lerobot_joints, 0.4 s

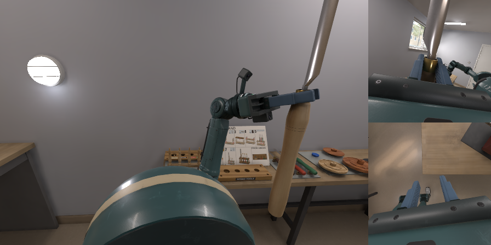R joints 86 75 -71 132 85 -90 51, 388 -278 333, 32 3 -95, 9 -100 0, 44. L joints 25 39 47 118 124 -76 -18, 335 344 606, 46 -83 32, -87 -48 1, 26. Torso joints 490. Base. Head 80 20. Camera 45 94 659, 16 92 -34, 98 -17 0
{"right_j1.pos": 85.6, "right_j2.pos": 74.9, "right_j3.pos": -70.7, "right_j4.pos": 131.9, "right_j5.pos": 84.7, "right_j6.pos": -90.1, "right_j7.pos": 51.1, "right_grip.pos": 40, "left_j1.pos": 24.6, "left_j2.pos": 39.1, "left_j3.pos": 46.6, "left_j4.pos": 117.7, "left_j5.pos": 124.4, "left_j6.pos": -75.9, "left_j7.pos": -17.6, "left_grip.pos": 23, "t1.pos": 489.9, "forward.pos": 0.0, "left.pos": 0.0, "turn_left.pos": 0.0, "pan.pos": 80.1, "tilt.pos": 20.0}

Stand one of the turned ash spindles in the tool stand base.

{"right_j1.pos": 85.5, "right_j2.pos": 74.9, "right_j3.pos": -70.7, "right_j4.pos": 131.9, "right_j5.pos": 84.7, "right_j6.pos": -90.0, "right_j7.pos": 51.1, "right_grip.pos": 40, "left_j1.pos": 24.6, "left_j2.pos": 39.1, "left_j3.pos": 46.4, "left_j4.pos": 117.6, "left_j5.pos": 124.4, "left_j6.pos": -75.7, "left_j7.pos": -17.7, "left_grip.pos": 0, "t1.pos": 490.1, "forward.pos": -2.7, "left.pos": 10.7, "turn_left.pos": 2.5, "pan.pos": 80.0, "tilt.pos": 20.0}
